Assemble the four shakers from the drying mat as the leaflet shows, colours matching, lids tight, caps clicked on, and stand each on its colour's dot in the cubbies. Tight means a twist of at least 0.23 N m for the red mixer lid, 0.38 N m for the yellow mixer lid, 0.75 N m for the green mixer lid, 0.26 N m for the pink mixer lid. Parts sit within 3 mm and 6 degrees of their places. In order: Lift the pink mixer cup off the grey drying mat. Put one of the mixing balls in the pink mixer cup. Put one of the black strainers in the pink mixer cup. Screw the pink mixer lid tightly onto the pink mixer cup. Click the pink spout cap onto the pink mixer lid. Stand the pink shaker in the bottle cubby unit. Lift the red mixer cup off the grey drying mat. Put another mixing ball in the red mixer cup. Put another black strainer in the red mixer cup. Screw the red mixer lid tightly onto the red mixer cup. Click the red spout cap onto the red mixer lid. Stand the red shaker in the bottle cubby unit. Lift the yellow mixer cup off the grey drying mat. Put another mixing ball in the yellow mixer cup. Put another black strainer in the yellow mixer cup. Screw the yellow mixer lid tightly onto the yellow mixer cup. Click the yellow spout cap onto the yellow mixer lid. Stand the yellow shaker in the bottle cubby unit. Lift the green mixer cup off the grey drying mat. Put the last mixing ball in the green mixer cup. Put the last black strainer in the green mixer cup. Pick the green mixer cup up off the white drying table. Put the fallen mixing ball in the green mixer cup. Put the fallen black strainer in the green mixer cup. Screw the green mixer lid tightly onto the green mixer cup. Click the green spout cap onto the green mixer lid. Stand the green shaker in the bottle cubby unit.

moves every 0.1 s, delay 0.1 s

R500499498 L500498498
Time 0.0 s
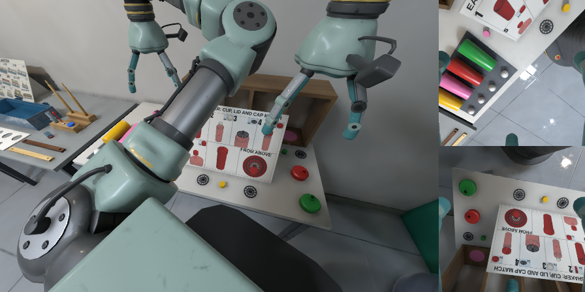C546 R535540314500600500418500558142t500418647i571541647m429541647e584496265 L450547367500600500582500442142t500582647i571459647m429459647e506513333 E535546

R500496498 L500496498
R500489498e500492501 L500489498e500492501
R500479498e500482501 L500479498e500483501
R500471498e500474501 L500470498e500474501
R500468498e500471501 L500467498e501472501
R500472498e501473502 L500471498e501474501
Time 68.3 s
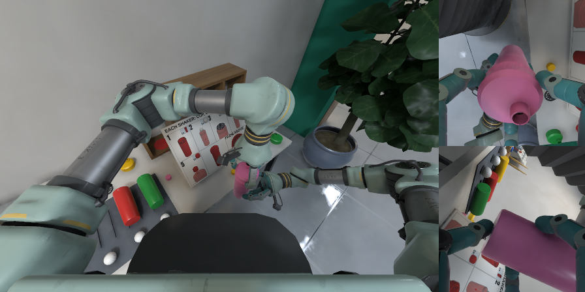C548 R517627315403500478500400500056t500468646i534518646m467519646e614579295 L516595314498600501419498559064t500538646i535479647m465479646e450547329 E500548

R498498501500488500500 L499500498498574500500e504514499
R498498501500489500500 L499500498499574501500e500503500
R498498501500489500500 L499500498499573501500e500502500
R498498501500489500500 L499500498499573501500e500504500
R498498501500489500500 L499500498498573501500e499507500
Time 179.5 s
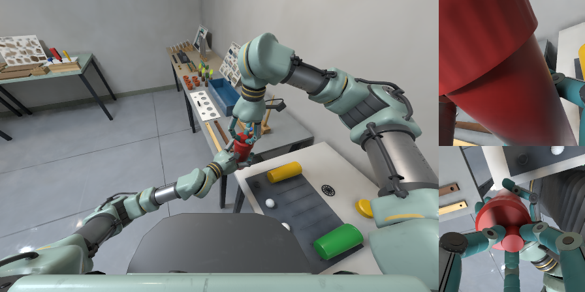C548 R516585342499600499456499410020t500483646i516509646m484509646e581546323 L519613352569513571572500430049t500542647i524486647m476486647e413620290 E500548

Ri475486483m525486483 Lt500488498i496503497m504503497
hold
hold
Li498502499
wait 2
Rt500510495i486493493m513492493
Rt500499500i499500500m501500500
Rt500498500i501501500m499501500
Rt500498500i502501500m498501500 L500498498
Rt500497500i503502500m498501500 Lm501505499
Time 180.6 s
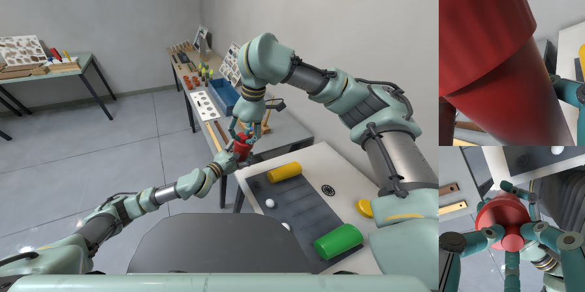C548 R516585342499600499456499410025t500481646i518510647m482511646e581546323 L519613352569513571572500430043t500536646i521486644m478485645e413620290 E500548

Rt500492500i506504500m494503500
Rt500490500i507504500m491505500
Rm493504500
Ri503502500m497501500 Lm503503499
hold
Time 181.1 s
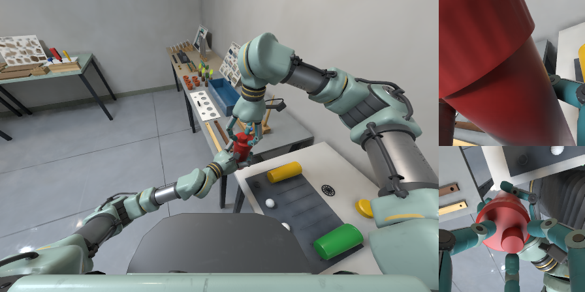C548 R516585342499600499456499410043t500471646i525514647m474516646e581546323 L519613351569513571572500430043t500536646i521486644m477485645e413620290 E500548

R500492499
R500480498
R500469498e498470498
R499462498e499462496
R499466498
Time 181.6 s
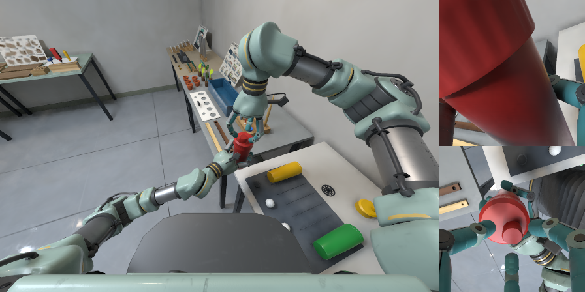C548 R516580342499600499456499410044t500470646i526515647m474515646e581542323 L519613351569513571572500430043t500536646i521486644m478485645e413620290 E500548

hold
L497497493
R500497499 L492494483500501500500
L488491474
R500498499 L485489468500502500500
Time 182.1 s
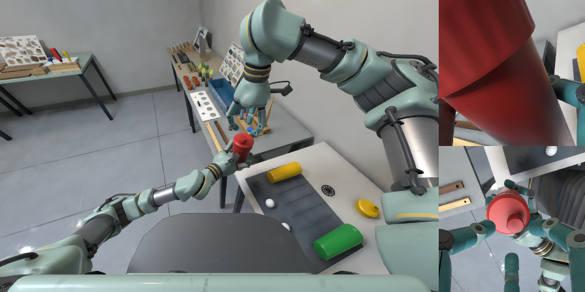C548 R516573342499600499456499410044t500470646i526515647m474515646e581533322 L518612349570513571571500430043t500536646i521486644m478485645e412620289 E500548

L487490471
L491493481i498502499m502505499
L496496490
hold
hold
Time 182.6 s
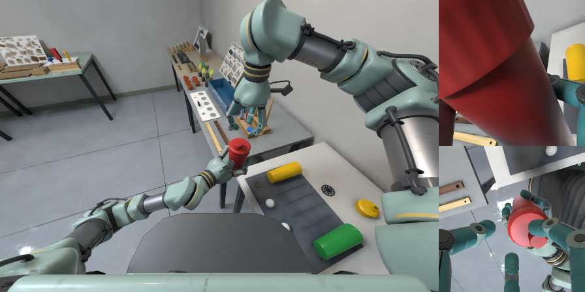C548 R516573342499600499456499410044t500470646i526515647m474515646e581533322 L514610341571513570570500429042t500536646i520485644m478485645e407620286 E500548

hold
hold
B500500497
B500501491
B500502484
B500503477
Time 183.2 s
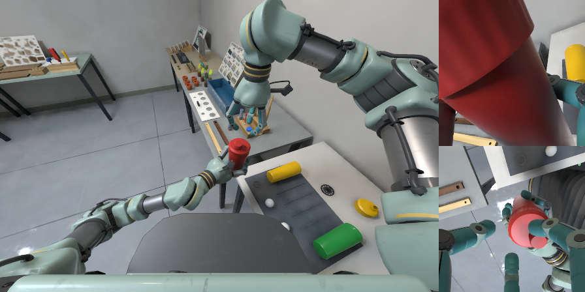C548 R516573342499600499456499410044t500470646i526515647m474515646e581533322 L514610341571513570570500429042t500536646i520485644m478485645e407620286 E500548

B500503471
B501504464
B501505458
B501506452
B500506446
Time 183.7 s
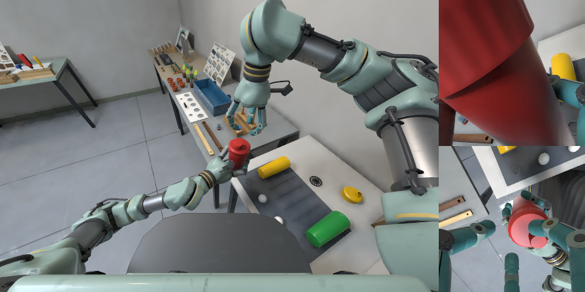C548 R516573342499600499456499410044t500470646i526515647m474515646e582533320 L514610341571513570570500429042t500536646i520485644m478485645e407620288 E500548

B501507440
B501507435
B501508430
B501508425
B501509421
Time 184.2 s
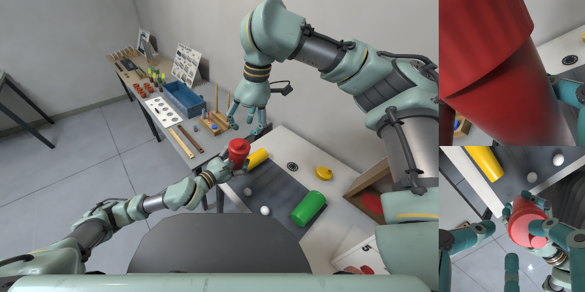C548 R516573342499600499456499410044t500470646i526515647m474515646e583533319 L514610341571513570570500429042t500536646i520485644m477485645e408620288 E500548

B502510418
B501510415
B502510412
B501510410
B502511408
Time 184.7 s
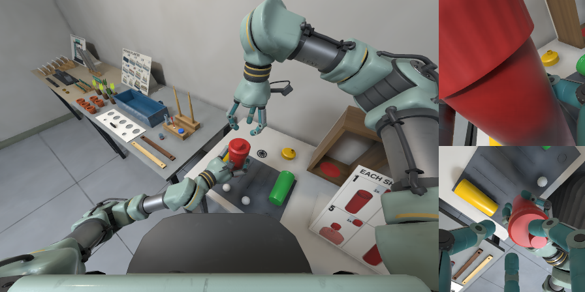C548 R516573342499600499456499410044t500470646i526515647m474515646e584533319 L514610341571513570570500429042t500536646i520485644m477485645e408620289 E500548

B501511407
B502511406
B502510406
B502510406
B502510407
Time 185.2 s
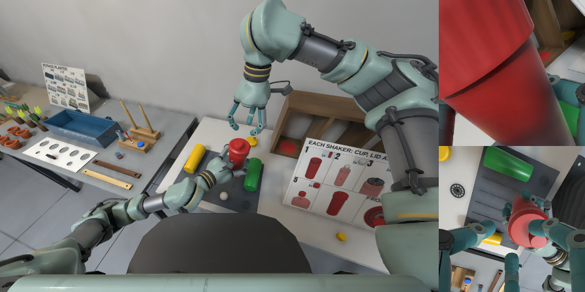C548 R516573342499600499456499410044t500470646i526515647m474515646e581533322 L514610341571513570570500429042t500536646i520485644m477485645e407620286 E500548

B501511408
B501511410
B501510413
B502510416
B502509419
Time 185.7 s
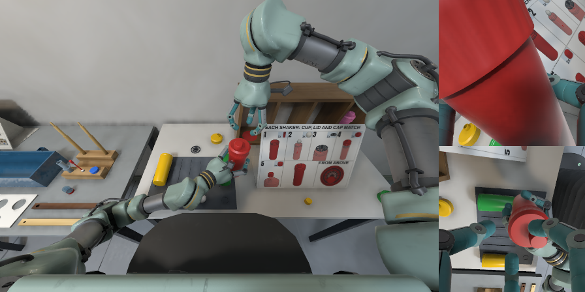C548 R516573342499600499456499410044t500470646i526515647m474515646e583533320 L514609341571513570570500429042t500536646i520485644m477485645e408620289 E500548

B501509422
B501508427
B501508431
B501507436
B501507442
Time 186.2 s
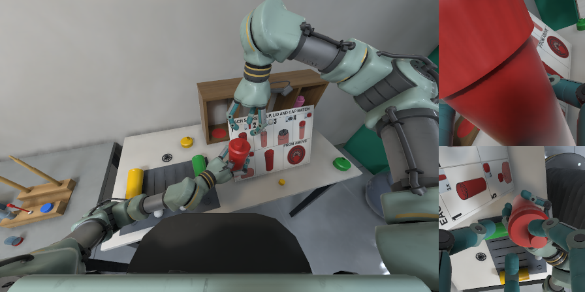C548 R516573342499600499456499410044t500470646i526515647m474515646e581533322 L514610341571513570570500429042t500536646i520485644m477485645e406620286 E500548

B501506448
B501505453
B500505459
B500504466
B500503472
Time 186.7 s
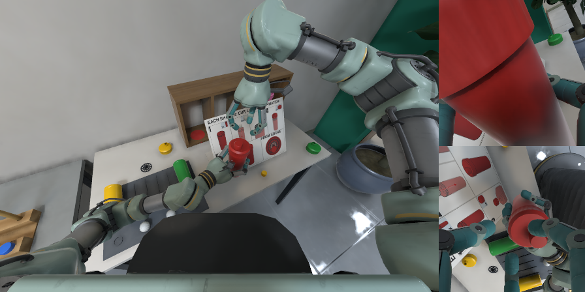C548 R516573342499600499456499410044t500470646i526515647m474515646e581533322 L514610341571513570570500429042t500536646i520485644m477485645e407620286 E500548

B500502479
B500502486
B500501493
hold
hold
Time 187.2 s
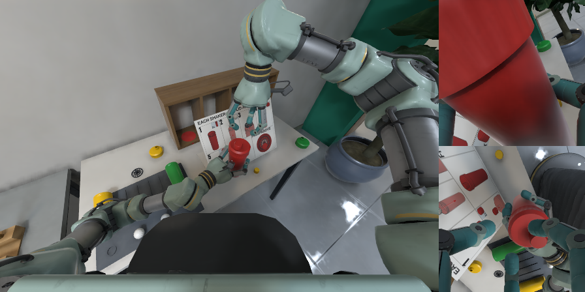C548 R516573342499600499456499410044t500470646i526515647m474515646e581533322 L514610341571513570570500429042t500536646i520485644m477485645e407620286 E500548

hold
Le497492509
Le493481520
Le490470531
Le490463537
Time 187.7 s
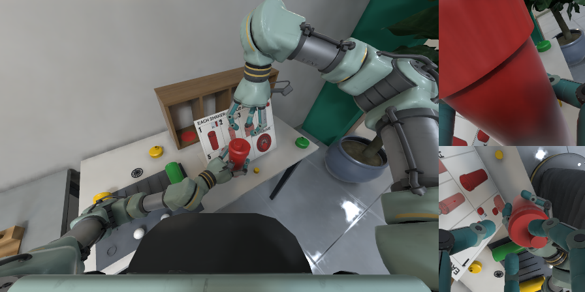C548 R516573342499600499456499410044t500470646i526515647m474515646e581533322 L514610341571513570570500429042t500536646i520485644m477485645e406619288 E500548

Le492460538
Le495458538
Le498456537
Le502454537
Le506453536
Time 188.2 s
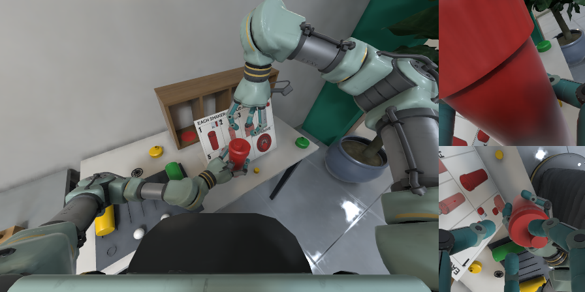C548 R516573342499600499456499410044t500470646i526515647m474515646e581533322 L514610341571513570570500429042t500536646i520485644m477485645e403604302 E500548

Le510452535
Le514451534
Le518449533
Le522447532
Le527446530
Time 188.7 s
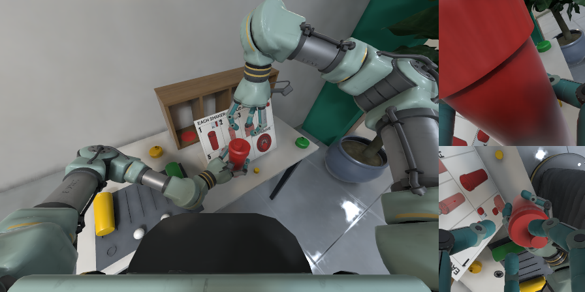C548 R516573342499600499456499410044t500470646i526515647m474515646e581533322 L514610341571513570570500429042t500536646i520485644m477485645e408582317 E500548

Le532447527
Le536448524
Le533457518
hold
hold
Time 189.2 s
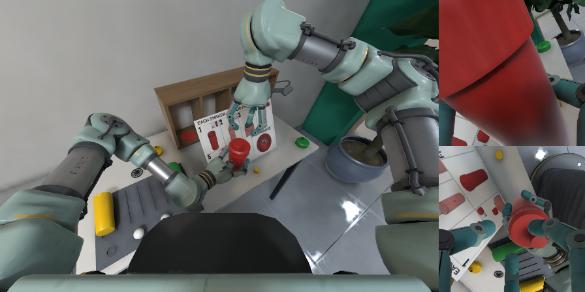C548 R516573342499600499456499410044t500470646i526515647m474515646e581533322 L514610341571513569570500429042t500536646i520485644m477485645e420564326 E500548

hold
hold
L485498500500497500500e480510493
L470498503500494499500e459521484
L450499506500490499500e435531472
